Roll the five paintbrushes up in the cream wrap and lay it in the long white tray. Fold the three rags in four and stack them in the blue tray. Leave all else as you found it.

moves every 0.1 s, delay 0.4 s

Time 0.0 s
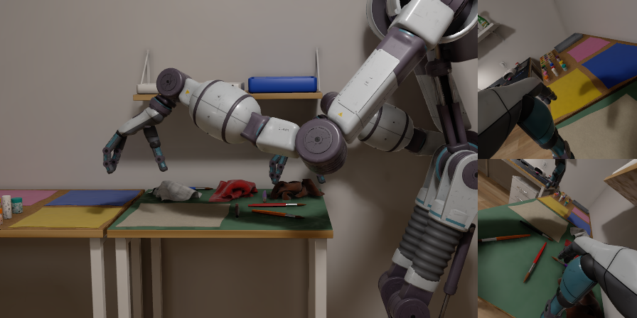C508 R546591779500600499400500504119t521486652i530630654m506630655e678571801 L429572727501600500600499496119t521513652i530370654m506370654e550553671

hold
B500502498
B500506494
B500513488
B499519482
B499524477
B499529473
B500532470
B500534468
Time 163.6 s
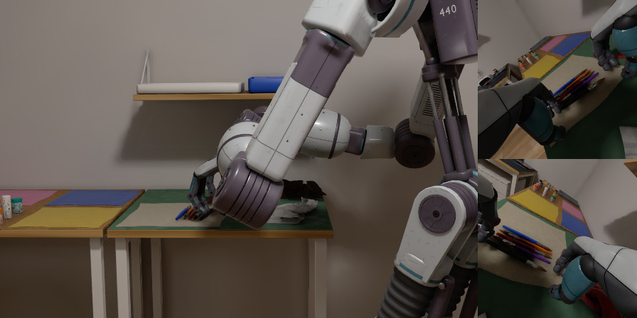C508 R488600765500600500405500530030t522532653i530583654m506583655e626560747 L482600716500600500595500468030t521468653i530417655m506417654e503566593

R499507498 L500506500
R499506498 L500507500499500500500
R499506498 L499507500e498499500
hold
L500501500
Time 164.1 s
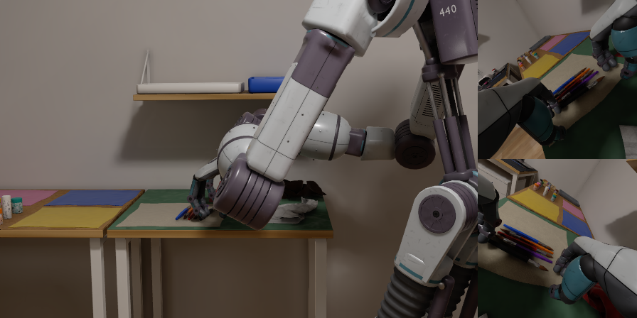C508 R488602765500600500405500530030t522532653i530583654m506583655e626561747 L482602716500600500595500468030t522468653i530417655m506417654e503566592

R500500500
hold
hold
R500501500 L500501500
R500502500 L500502500
R500503500 L500503500
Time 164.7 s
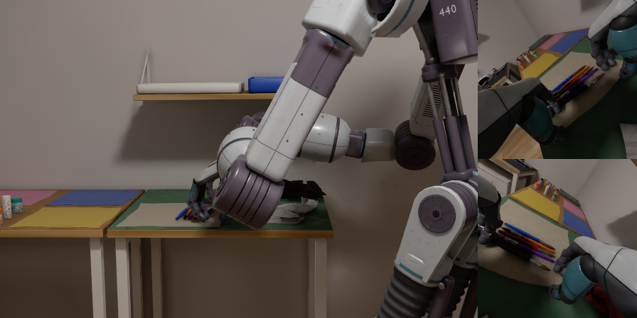C508 R488604764500600500405500530030t522532653i530583654m506583655e626561746 L482604716500600500595500468030t522468653i530417655m506417654e503566592

R500503500 L500503500
R500503500 L500503500
L500503500
R500504500
Rm499500500
R500503500
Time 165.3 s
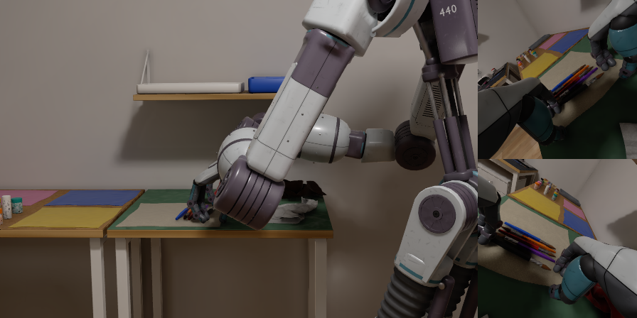C508 R488605764500600500405500530030t522532653i530583654m506583655e626561746 L482605716500600500595500468030t521468653i530417655m506417654e503566592

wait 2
Rt500504500i500498501m500496500 Lt500497500i500504500m500503500
Rt500505500i500497501m500495500 Lt500495500i500505500m500505500
Ri500496500m500494500 L500502500i500505500m500505500
R500503501t500505500i500493500m500494500 Lt500495500i500506500m500505500
Rt500505500i500493500m500494500 Lt500495500i500506500m500505500
Ri500494500m500494500 Lt500495500i500506500m500505500
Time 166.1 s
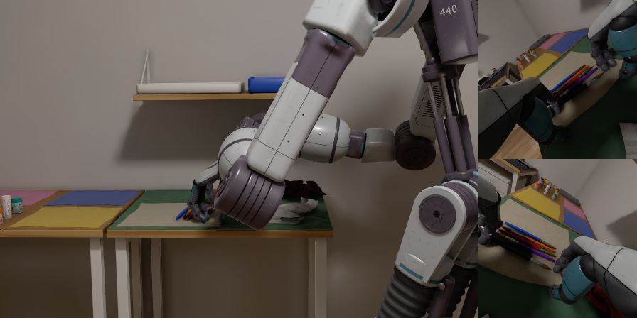C508 R488605764500600500405500530028t521533653i530582655m505581655e626561746 L482605716500600500595500468028t521467653i530418655m506418655e503566592

Rt500506500i500493500m500494500 Lt500495500i500506500m500505500
Rt500505500i500493500m500494500 Lt500494500i500506500m500505500
Rt500506500i500493500m500494500 Lt500494500i500507500m500505500
Rt500507499i500492499m500494499 Lt500494500i500507500m500505500
Rt500506500i500492499m500494500 Lt500494500i500508500m500505500
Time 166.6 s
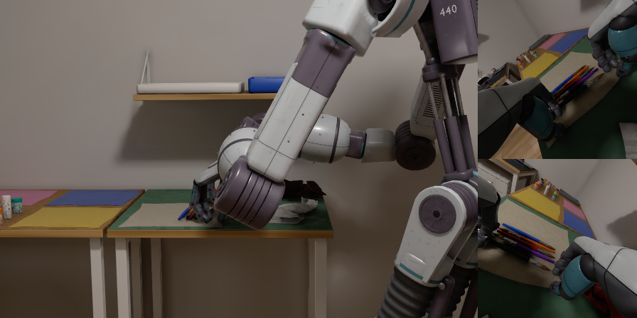C508 R488605764499600500405500530013t521540654i530575655m505572655e626561746 L482605716500600500595500468014t522461654i530426655m506426655e503566592

Rt500506500i500492499m500495500 L500503500t500494500i500508499m500505500
Rt500506500 Lt500494499i500507498m500505499
Rt500508499 Lt500493500m500505500
Rt500508498i500496499m501498499 Lt500495498i500504498m500501499
R500503501t501514495i500493497m501496498 Lt501488496i500509497m500502499
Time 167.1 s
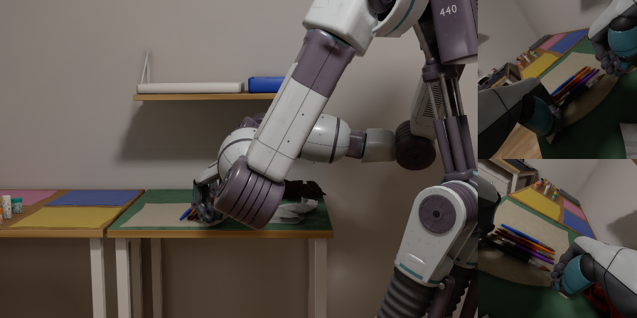C508 R488605764500600500405500530000t521546654i530564655m505563655e626561746 L482605716500600500595500468000t522453654i530434656m506434655e503566592

Rt502521493i499489496m501494497 Lt501481493i499513495m500504497
Rt502521492i499487495 Lt502479493i499514495m500505498
hold
R500503500 Lt503481493
Li498514494
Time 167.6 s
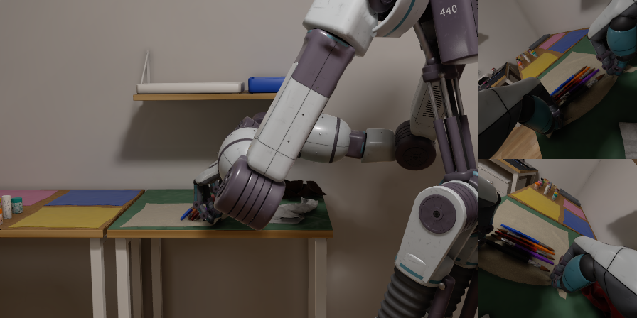C508 R488605764500600500405500530000t521550654i530562655m506560654e626561746 L482605716500600500595500468000t521449654i530437655m506438654e503566592

hold
R500504500 L499503500
hold
L499504499
hold
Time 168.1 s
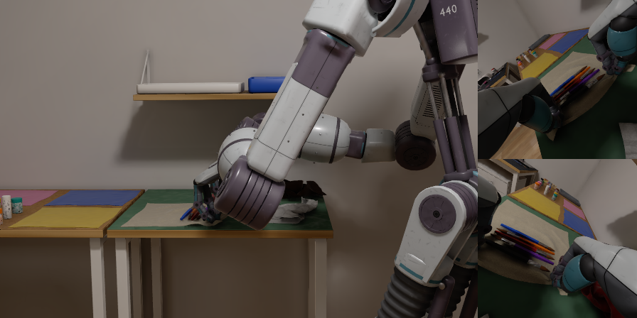C508 R488605764500600500405500530000t520551653i531561655m506558654e626562746 L482605716500600500595500468000t520448653i530437655m506440653e503566592

L499503499
hold
hold
R500503500
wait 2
R499501500501499500500 L499502499500500500500
R499499500502499500500 L499499499501500501500
R498496500502500501500 L498496499502499501500
